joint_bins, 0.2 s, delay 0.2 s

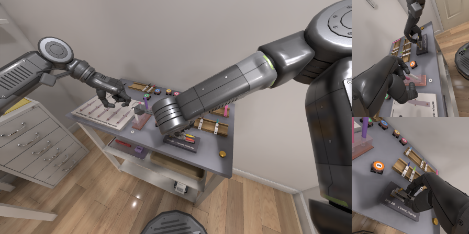R joints 130 17 -117 121 79 -86 130, 432 -72 65, 1 -4 -100, 88 -48 2, 11, tips 15 34 124, 23 60 126, 6 60 125, -10 41 63, -21 39 57. L joints 99 42 -75 80 121 -82 -53, 523 155 139, 0 -6 -100, 6 100 -6, 13, tips 17 -27 106, 18 -67 107, 7 -43 74, -9 -40 66, -21 -39 59. Torso joints 209. Base. Head -8 38. Camera 142 -11 446, 70 -11 -71, -14 -99 2

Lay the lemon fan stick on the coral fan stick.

128 128 128 128 128 128 128 21 128 128 128 128 128 128 128 128 128 128 128 128 128 128 128 128 128 128 128 128 128 128 34 128 128 128 128 128 128 128 128 128 128 128 128 128 128 128 128 128 128 128 128 128
